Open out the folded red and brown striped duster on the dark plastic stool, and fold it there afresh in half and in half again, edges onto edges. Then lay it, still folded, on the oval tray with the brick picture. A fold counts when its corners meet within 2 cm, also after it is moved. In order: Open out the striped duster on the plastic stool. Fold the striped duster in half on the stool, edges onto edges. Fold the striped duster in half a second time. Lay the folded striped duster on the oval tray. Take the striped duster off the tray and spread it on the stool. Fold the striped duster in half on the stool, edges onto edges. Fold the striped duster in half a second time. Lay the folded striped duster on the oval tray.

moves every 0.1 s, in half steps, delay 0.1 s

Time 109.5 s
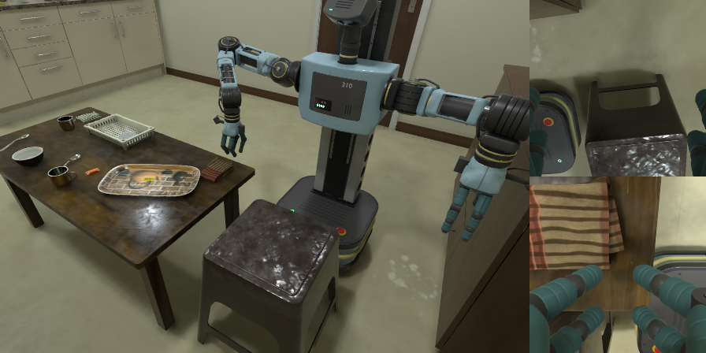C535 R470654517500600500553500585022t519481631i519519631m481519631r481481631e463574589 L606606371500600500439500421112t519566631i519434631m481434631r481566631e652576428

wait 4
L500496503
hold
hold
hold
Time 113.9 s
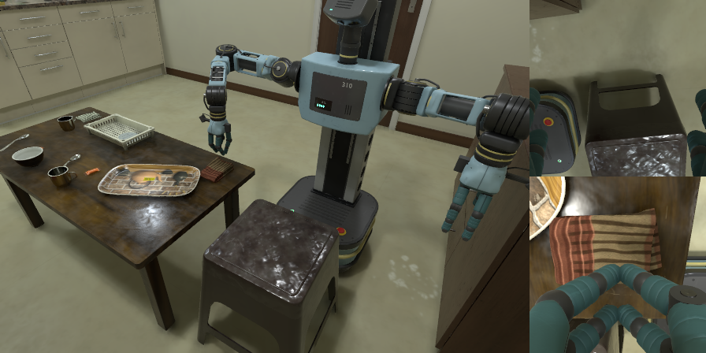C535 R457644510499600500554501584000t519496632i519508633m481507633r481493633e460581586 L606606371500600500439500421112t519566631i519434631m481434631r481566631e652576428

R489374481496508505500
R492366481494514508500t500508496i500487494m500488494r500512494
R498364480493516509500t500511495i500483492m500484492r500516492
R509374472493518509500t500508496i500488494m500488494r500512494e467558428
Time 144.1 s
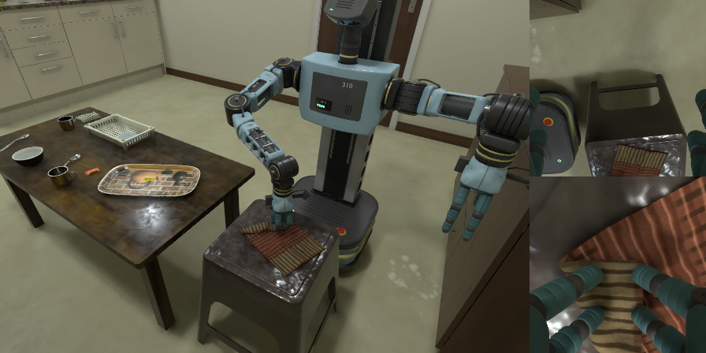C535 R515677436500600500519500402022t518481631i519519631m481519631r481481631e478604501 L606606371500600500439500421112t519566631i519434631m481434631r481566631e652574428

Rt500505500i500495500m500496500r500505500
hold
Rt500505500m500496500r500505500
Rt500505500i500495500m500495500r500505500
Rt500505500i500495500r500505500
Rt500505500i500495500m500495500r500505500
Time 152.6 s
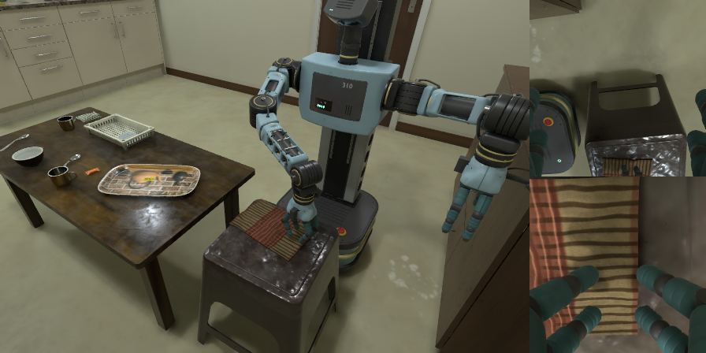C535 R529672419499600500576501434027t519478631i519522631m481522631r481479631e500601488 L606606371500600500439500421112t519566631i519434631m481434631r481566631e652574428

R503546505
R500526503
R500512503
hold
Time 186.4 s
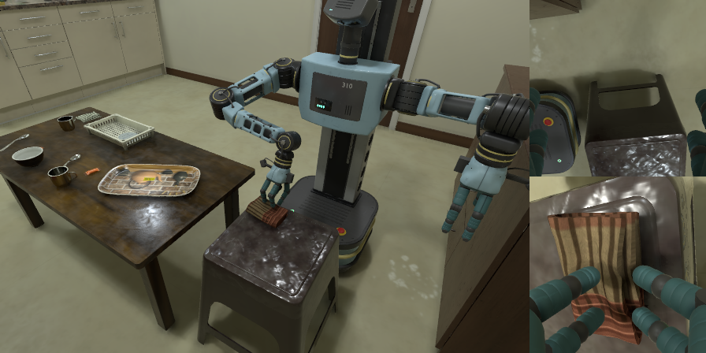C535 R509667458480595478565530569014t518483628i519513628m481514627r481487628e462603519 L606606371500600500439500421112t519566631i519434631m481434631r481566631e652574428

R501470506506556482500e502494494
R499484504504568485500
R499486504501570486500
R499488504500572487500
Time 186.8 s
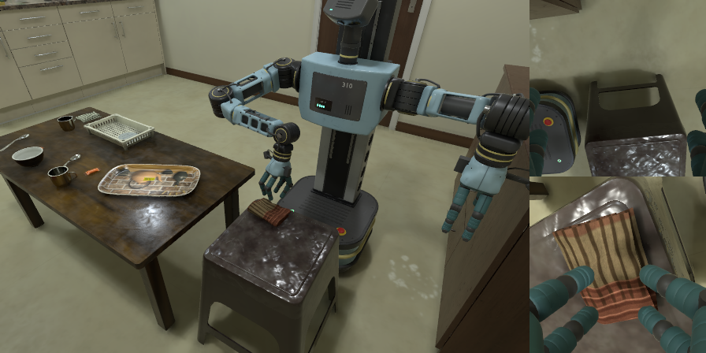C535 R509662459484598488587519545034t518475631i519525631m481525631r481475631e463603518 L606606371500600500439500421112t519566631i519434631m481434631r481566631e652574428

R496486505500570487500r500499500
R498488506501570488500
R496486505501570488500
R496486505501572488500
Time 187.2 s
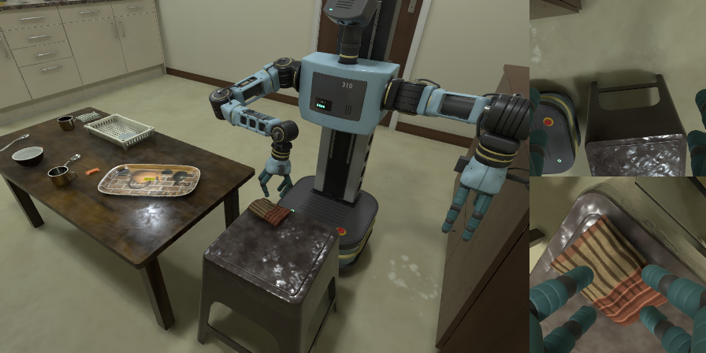C535 R509660460488599494599512505035t518474631i519526631m481526631r481474631e463605519 L606606371500600500439500421112t519566631i519434631m481434631r481566631e652574428

R496488505500572487500
R497488508500570487500
R495486506500570487500
R497486508501570488500
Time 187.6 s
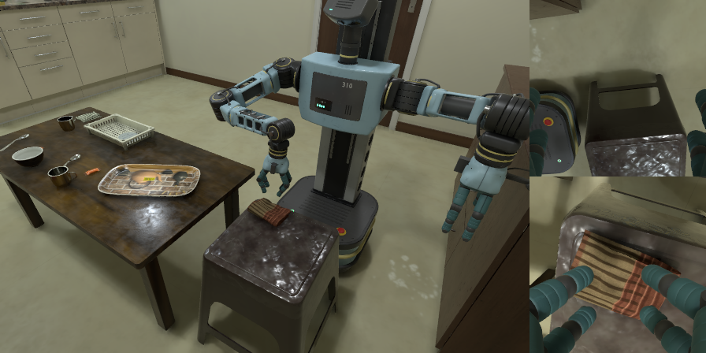C535 R508657461494600498593505463035t518474631i519526631m481526631r481474631e463607520 L606606371500600500439500421112t519566631i519434631m481434631r481566631e652574428

R496488505500564490500
R498492503501542493500
hold
hold
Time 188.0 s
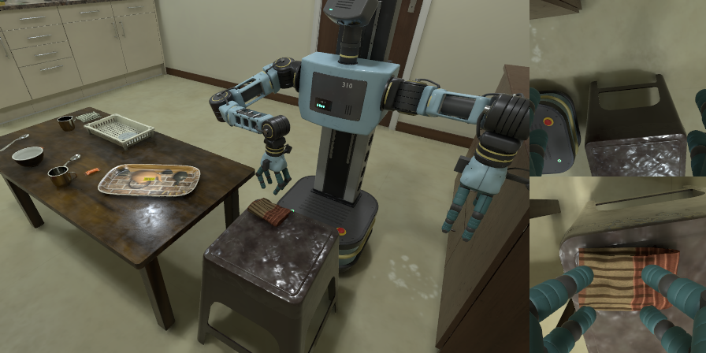C535 R508656461499600500576500435035t518474631i519526631m481526631r481474631e463608522 L606606371500600500439500421112t519566631i519434631m481434631r481566631e652574428

R500500503
hold
R500502503499492502500t500501500i500499500m500498500r500502500e498490496
R503510502498470509500t500508498i500487497m500487497r500514497e500488490
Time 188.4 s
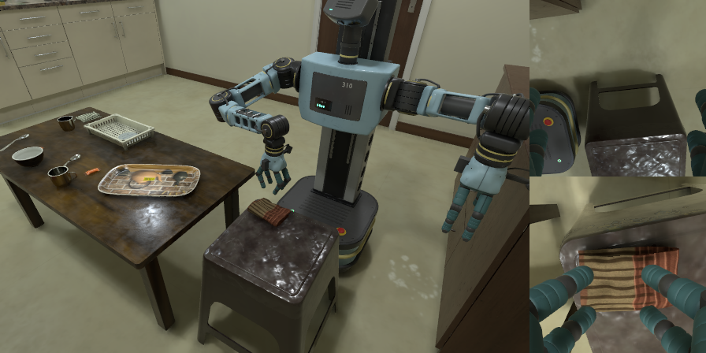C535 R508656461499600500576500435035t518475631i519526631m481526631r481474631e462608522 L606606371500600500439500421112t519566631i519434631m481434631r481566631e652574428

R506518502499444514500t500502500i500498500m500497500r500503500e504492485
R509524502498428519500t500511497i500483495m500483495r500517495e508496483
R508526503500422520500t500499501i500502501m500502501r500497501
R508526503498422522500m500503501
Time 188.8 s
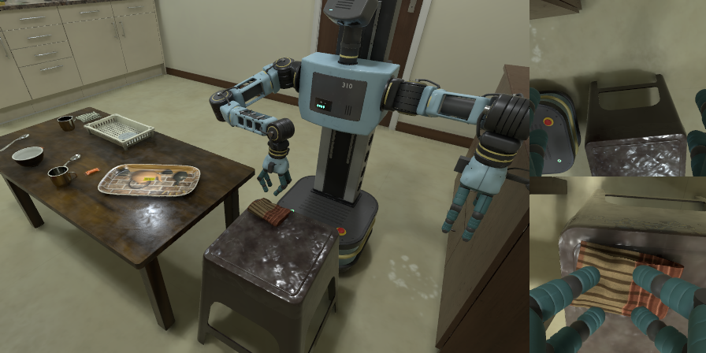C535 R509660461490599497594508466016t518483629i519515629m481514629r481486629e463607520 L606606371500600500439500421112t519566631i519434631m481434631r481566631e652574428

R508526503498422522500
R508526503498422522500
R508526503500422520500
R509526505500422520500
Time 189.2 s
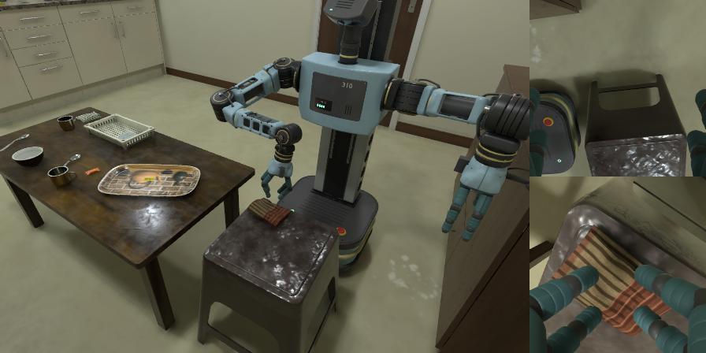C535 R510664461480598490597521512026t518478631i519521631m481521631r481479631e464606518 L606606371500600500439500421112t519566631i519434631m481434631r481566631e652574428

R508526503500422520500
R506526505498420522500
R506526505498424519500
R505530504498434516500
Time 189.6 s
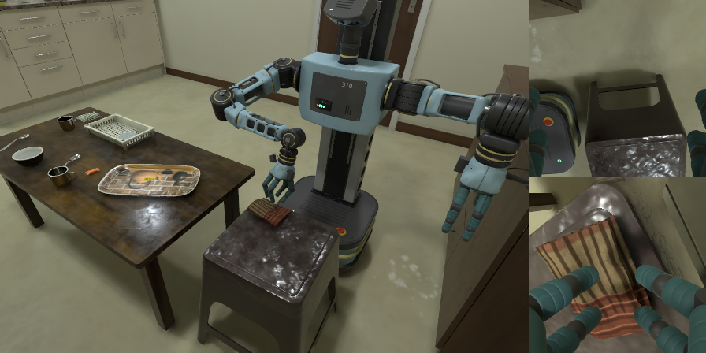C535 R511669462476595479578532554027t518478631i519521631m481521631r481479631e464605518 L606606371500600500439500421112t519566631i519434631m481434631r481566631e652574428

R503532502499450512500
R500538500499470507500
R499536502
R499526502
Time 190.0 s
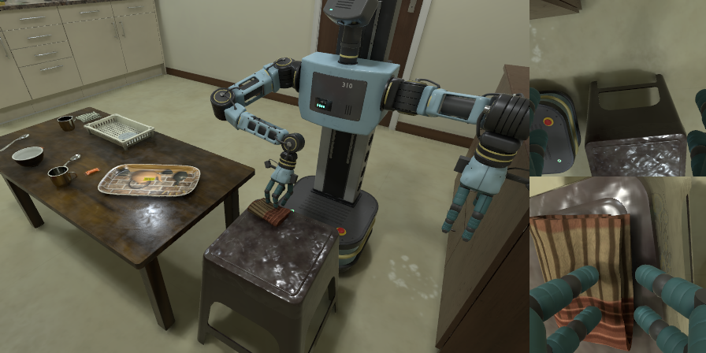C535 R512675461476593473561536570027t518478631i519521631m481521631r481479631e464606518 L606606371500600500439500421112t519566631i519434631m481434631r481566631e652574428

hold
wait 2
Rt501502500i500498500m500498500r500502500
Rt500505500i500496500m500496500r500505500
hold
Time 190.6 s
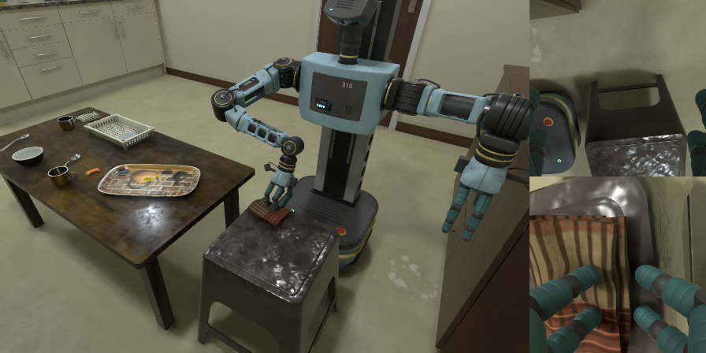C535 R512677461476593473562536570024t519480631i519520631m481520631r481480631e464606518 L606606371500600500439500421112t519566631i519434631m481434631r481566631e652574428

Rt500505500i500496500m500495500r500505500
Rt500505500i500496500m500495500r500505500
Rt500505500i500496500r500505500
Rt500505500i500496500m500495500r500505500
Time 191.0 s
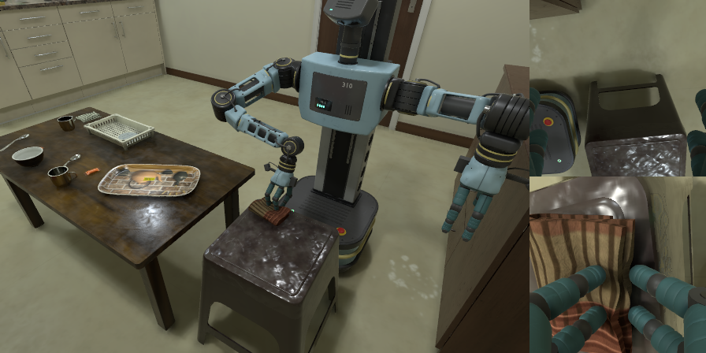C535 R512677461476593473562536570015t518485631i519515631m481515631r481484631e464606518 L606606371500600500439500421112t519566631i519434631m481434631r481566631e652574428

Rt500505500i500496500m500495500r500506500
Rt500506500i500496500r500506500
Rt500506499i500496500m500495500r500506499
Rt500506499i500496500m500495500r500507499
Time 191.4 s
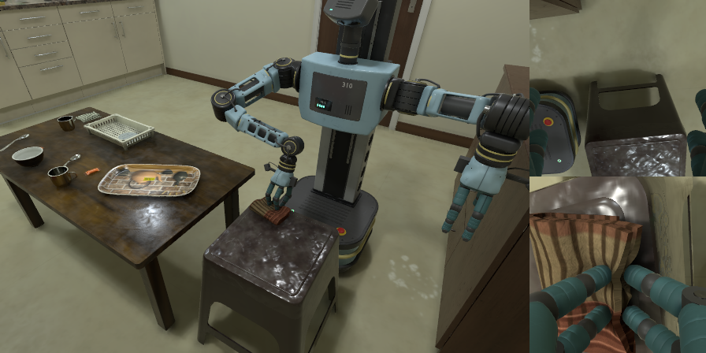C535 R512676461476593473562536570006t518489632i519512631m481511631r481488632e464606518 L606606371500600500439500421112t519566631i519434631m481434631r481566631e652574428

Rt500507499i500495500m500495500r500507499
Rt500504500i500494500m500494500r500507499
Rt500501499i500499499m500493499r500503498
Ri500499499m500492499r500503498
Rt500506498i500493498m500494498r500508497
Rt500516493i500478490m500480489r500525489
Rt500525487i500465479m500468477r500538477
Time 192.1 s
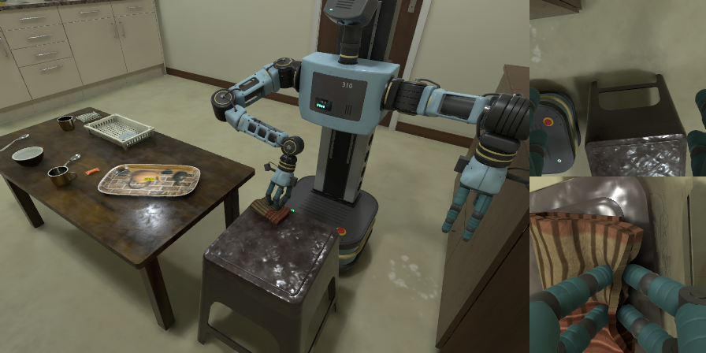C535 R512676461476593473562536570004t518491632i519511632m481507632r481487633e464606518 L606606371500600500439500421112t519566631i519434631m481434631r481566631e652574428

Rt500529482i500460470m500462469r500543469
R498496499t500528482
R498486499i500461471
R497478498
R497474498
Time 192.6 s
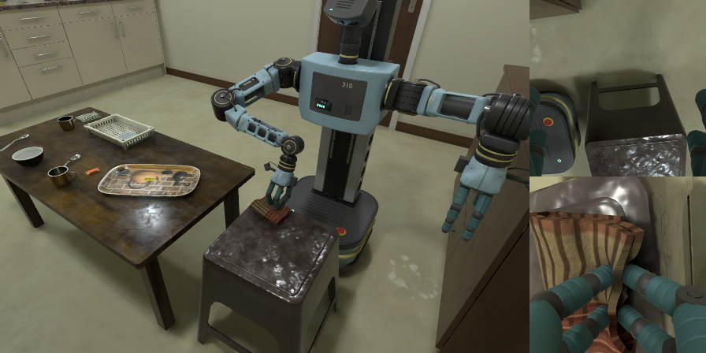C535 R512675461476593473562536570001t519493631i519509632m481506632r481489632e463605518 L606606371500600500439500421112t519566631i519434631m481434631r481566631e652574428

R496480499
R499488502
hold
hold
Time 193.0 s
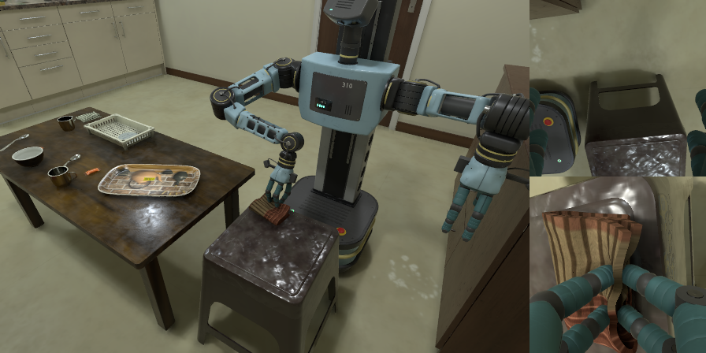C535 R511672461476593473562536570001t519493631i519509632m481506632r481489632e463604518 L606606371500600500439500421112t519566631i519434631m481434631r481566631e652574428

hold
R491482493507500495500
R484466485514500488500e493474499
R477454474521500483500e491466498
R474454472522500482500e492466497
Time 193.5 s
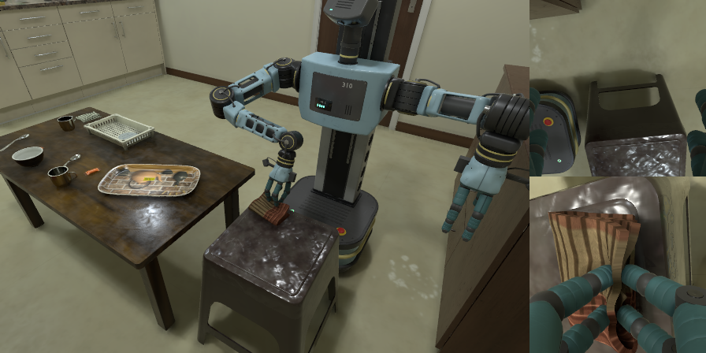C535 R510669459480595478563530572000t519493631i519510632m481506632r481489632e462601518 L606606371500600500439500421112t519566631i519434631m481434631r481566631e652574428

R472458468520500480500
R469462465520500480500
R466468463520500480500
R466476463522500479500
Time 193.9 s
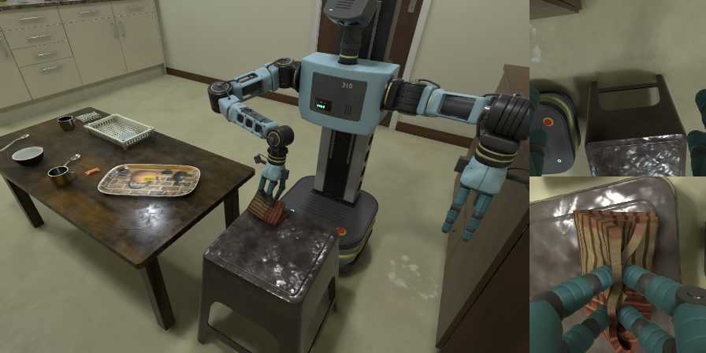C535 R505662454491599490565513575000t519493631i519510632m481507632r481490632e462597517 L606606371500600500439500421112t519566631i519434631m481434631r481566631e652574428

R470494467517500485500
R477508474
R486514486502500497500r500540470
hold
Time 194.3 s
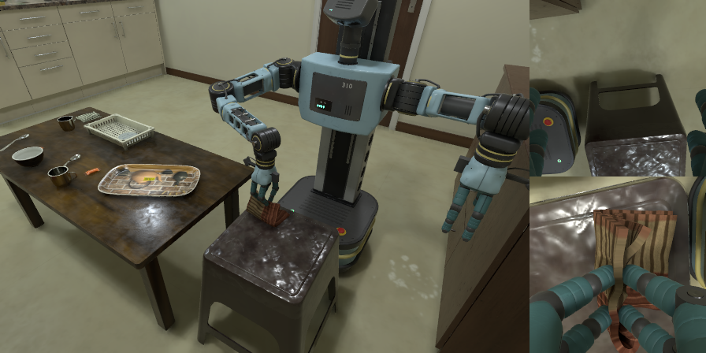C535 R500661448499600500566501575000t519493631i519510632m481507632r481490632e463597515 L606606371500600500439500421112t519566631i519434631m481434631r481566631e652574428

R497502500
hold
hold
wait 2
R510504516491500508500
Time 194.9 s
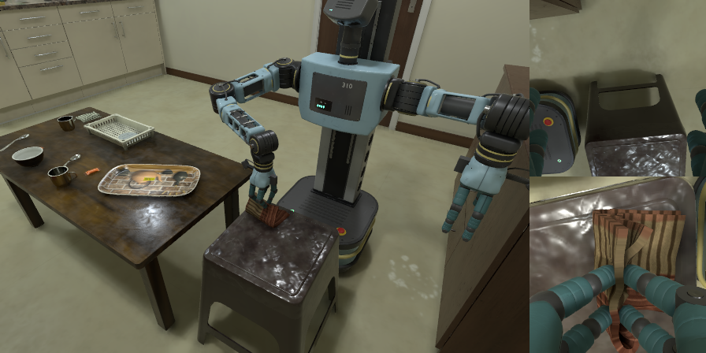C535 R500662448500600500566500575000t519493631i519510632m481507632r481490632e463598515 L606606371500600500439500421112t519566631i519434631m481434631r481566631e652574428

R523512529482500516500
R533520539476500521500
R533526539476500521500
R528530535477500520500
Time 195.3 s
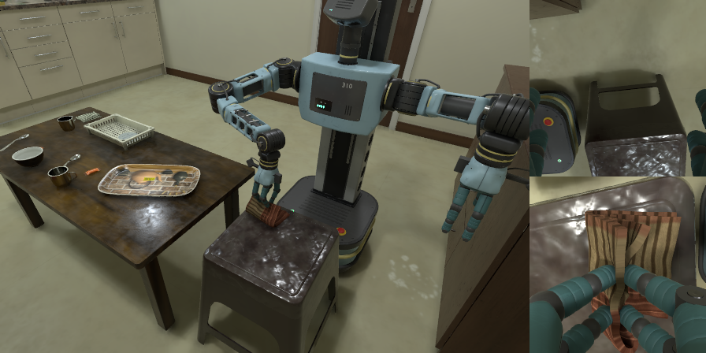C535 R503664452490599490565514574000t519493631i519510632m481507632r481490632e462599518 L606606371500600500439500421112t519566631i519434631m481434631r481566631e652574428

R527532531478500518500
R522534527479500517500
R520532523482500516500
R513522516486500512500
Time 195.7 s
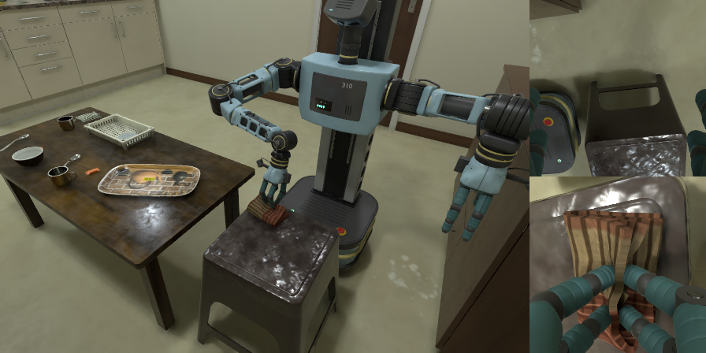C535 R507670457480595477563531572000t519493631i519509632m481507632r481490632e462602518 L606606371500600500439500421112t519566631i519434631m481434631r481566631e652574428

hold
hold
R499500502500500500500
hold
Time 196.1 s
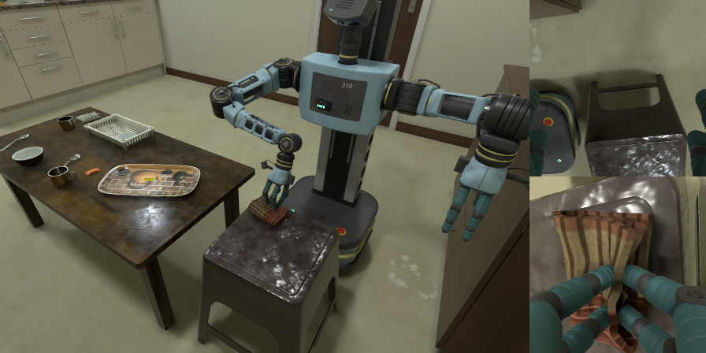C535 R509672458476593472561537570000t519493631i519509632m481507632r481490632e463603518 L606606371500600500439500421112t519566631i519434631m481434631r481566631e652574428

R499500502t500527483m500463470r500540470
Rt500518489i500471481m500472480r500531480
Rt500501497i500493495m500495494r500509494
Rt500488500i500510499m500512499r500491499
Rt500486500i500513500m500514500r500488499
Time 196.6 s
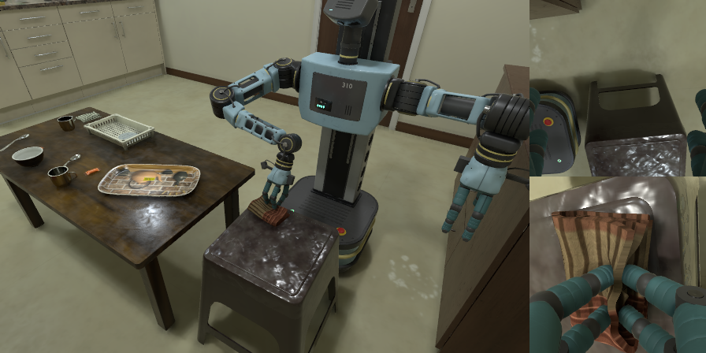C535 R508672458476593473562536570002t519491630i519509631m481509631r481490631e463603518 L606606371500600500439500421112t519566631i519434631m481434631r481566631e652574428

Rt500486501i500514501m500515501r500486500
Rt500493500i500508500m500509500r500492500
Rt500499500i500502500m500503500r500498500
R500496503m500499500
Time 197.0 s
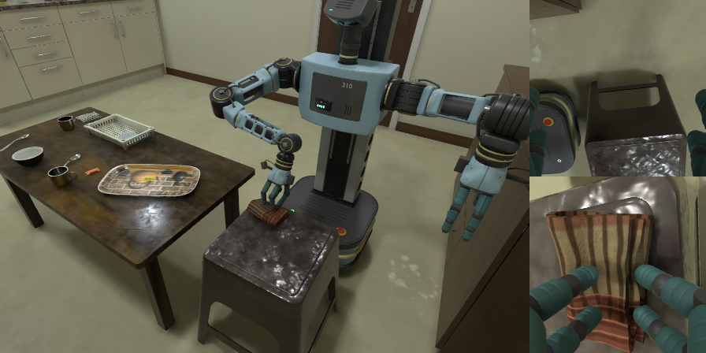C535 R508672458476593473562536570029t519477631i519522631m481522631r481478631e463603518 L606606371500600500439500421112t519566631i519434631m481434631r481566631e652574428

R500474503502500497500
R502452504506504492500
R502448504507520488500
R501460506506542487500
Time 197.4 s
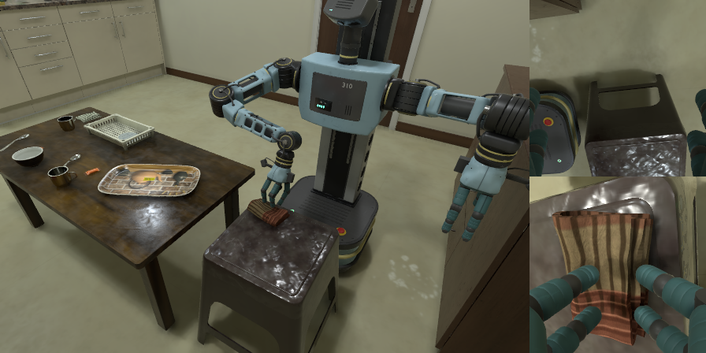C535 R509667458478594475563533570027t519479631i519521631m481521631r481479631e462601518 L606606371500600500439500421112t519566631i519434631m481434631r481566631e652574428

R499472504504560485500
R498480503502570484500e507504491
R498482503501574483500e505504494
R496484505501576483500
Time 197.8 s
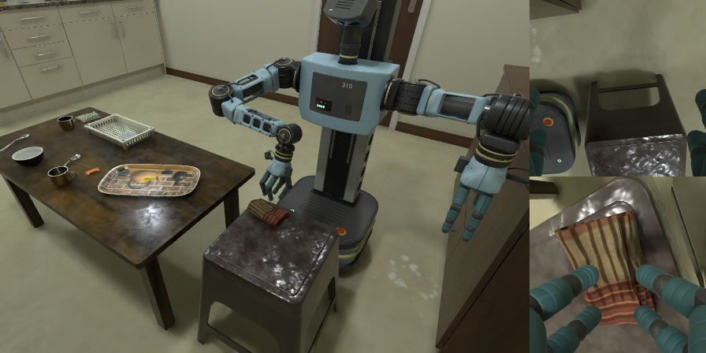C535 R509662459480597484586525544027t519479631i519521631m481521631r481479631e463601517 L606606371500600500439500421112t519566631i519434631m481434631r481566631e652574428

R498486506501576483500
R498484506501576483500
R498484506501576483500
R498484506501576483500
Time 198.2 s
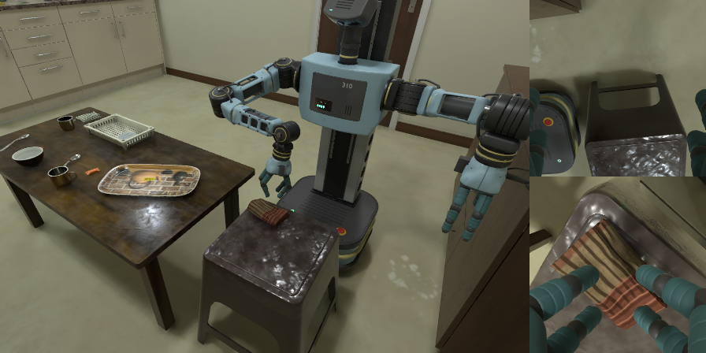C535 R509660460485599493599515501027t519479631i519521631m481521631r481479631e463603518 L606606371500600500439500421112t519566631i519434631m481434631r481566631e652574428

R498486506501576483500
R496486505501576483500
R498486506501576483500
R498484506500572484500
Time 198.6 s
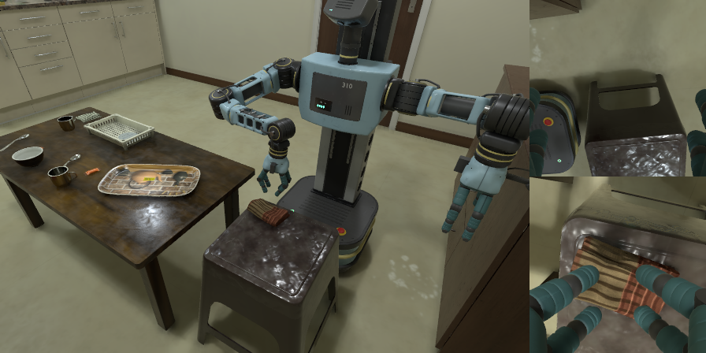C535 R508657461494600499590505457027t519479631i519521631m481521631r481479631e462605520 L606606371500600500439500421112t519566631i519434631m481434631r481566631e652574428

R498488506500550490500
R498494503499526494500
hold
hold
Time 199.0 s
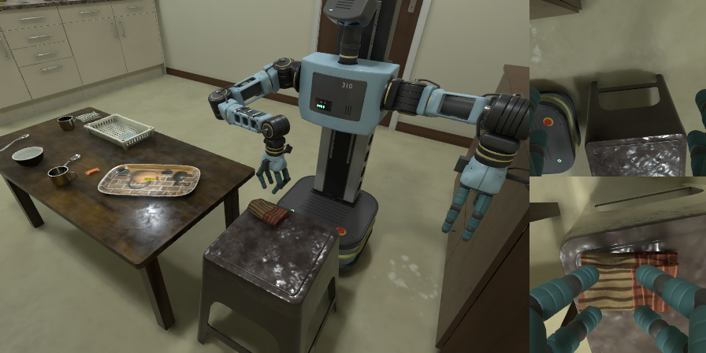C535 R508656461499600500575500434027t519479631i519521631m481521631r481479631e462606522 L606606371500600500439500421112t519566631i519434631m481434631r481566631e652574428

hold
R492522494t500494500i500506500m500507500r500494500
R484544485t500492500i500508500m500508500r500492500e504508498
R479562478
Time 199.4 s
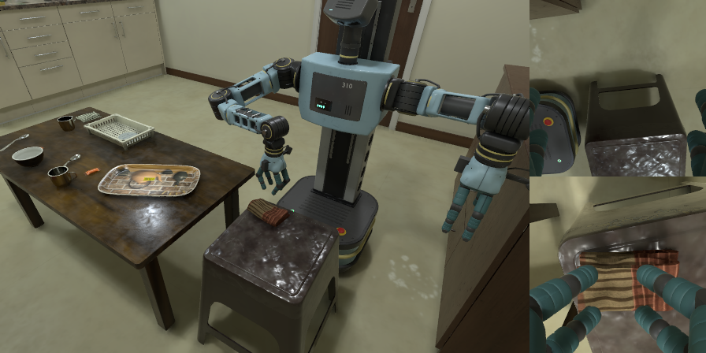C535 R507659460500600500575500434034t519474631i519525631m481525631r481475631e462607522 L606606371500600500439500421112t519566631i519434631m481434631r481566631e652574428

R477566477
R476564479
R479562481
R484552488
